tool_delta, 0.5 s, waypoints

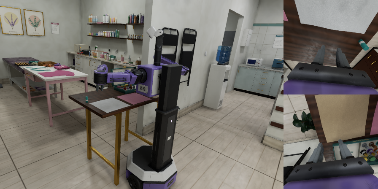R 189 396 1973, 0 100 0, -68 0 -73, 50. L -362 482 1550, -18 97 18, -70 0 -72, 37. Base. Camera 579, 2 31 95, 100 -7 0

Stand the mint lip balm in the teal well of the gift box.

R500500500 L510636504496500488502 B500500500
